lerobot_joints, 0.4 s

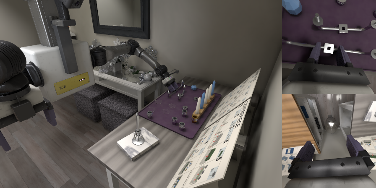R joints 110 56 -87 97 -76 109 -136, 500 -340 332, 0 0 -100, 0 100 0, 94. L joints 88 99 -114 103 -107 19 14, 424 615 31, 71 0 -70, 0 -100 0, 46. Torso joints 353. Base. Camera 905 -400 593, -55 68 -48, 79 62 -2
{"right_j1.pos": 110.5, "right_j2.pos": 56.4, "right_j3.pos": -86.6, "right_j4.pos": 97.3, "right_j5.pos": -75.5, "right_j6.pos": 108.6, "right_j7.pos": -136.3, "right_grip.pos": 100, "left_j1.pos": 87.7, "left_j2.pos": 99.0, "left_j3.pos": -114.4, "left_j4.pos": 102.7, "left_j5.pos": -107.2, "left_j6.pos": 19.2, "left_j7.pos": 14.3, "left_grip.pos": 49, "t1.pos": 352.8, "forward.pos": 0.0, "left.pos": 0.0, "turn_left.pos": 0.0}

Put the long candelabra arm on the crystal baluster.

{"right_j1.pos": 110.5, "right_j2.pos": 56.4, "right_j3.pos": -86.6, "right_j4.pos": 97.3, "right_j5.pos": -75.5, "right_j6.pos": 108.6, "right_j7.pos": -136.3, "right_grip.pos": 100, "left_j1.pos": 87.5, "left_j2.pos": 98.8, "left_j3.pos": -114.7, "left_j4.pos": 102.6, "left_j5.pos": -107.8, "left_j6.pos": 18.8, "left_j7.pos": 14.9, "left_grip.pos": 7, "t1.pos": 352.8, "forward.pos": 0.0, "left.pos": 0.0, "turn_left.pos": 0.0}
